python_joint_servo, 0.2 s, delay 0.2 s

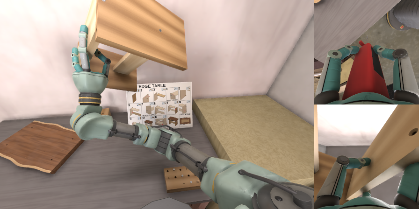R joints 59 4 -56 102 72 90 159, 572 -59 1406, 56 -31 77, -6 91 41, 86, tips 0 3 133, 75 38 143, -58 33 149. L joints 125 64 -125 102 -107 101 -119, 457 407 1099, 0 0 -100, -51 -86 0, 39, tips 0 25 145, 21 -16 146, -30 -10 146. Torso joints 441. Base. Head -27 36. Camera 108 -38 1492, 72 -37 -59, -46 -89 0
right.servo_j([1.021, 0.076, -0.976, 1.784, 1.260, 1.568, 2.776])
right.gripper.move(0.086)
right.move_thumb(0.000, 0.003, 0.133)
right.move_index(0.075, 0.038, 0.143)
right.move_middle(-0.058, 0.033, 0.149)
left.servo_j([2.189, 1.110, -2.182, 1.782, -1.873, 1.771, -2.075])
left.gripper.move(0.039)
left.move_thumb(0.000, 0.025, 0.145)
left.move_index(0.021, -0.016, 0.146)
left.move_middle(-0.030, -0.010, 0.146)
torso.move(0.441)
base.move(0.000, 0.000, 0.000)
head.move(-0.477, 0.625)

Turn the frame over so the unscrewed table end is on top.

right.servo_j([1.060, 0.152, -1.053, 1.696, 0.984, 1.499, 2.807])
right.gripper.move(0.093)
right.move_thumb(0.000, 0.024, 0.111)
right.move_index(0.073, 0.029, 0.145)
right.move_middle(-0.055, 0.027, 0.150)
left.servo_j([2.194, 1.112, -2.183, 1.785, -1.875, 1.775, -2.077])
left.gripper.move(0.025)
left.move_thumb(-0.001, -0.006, 0.128)
left.move_index(-0.018, 0.006, 0.115)
left.move_middle(0.017, 0.013, 0.109)
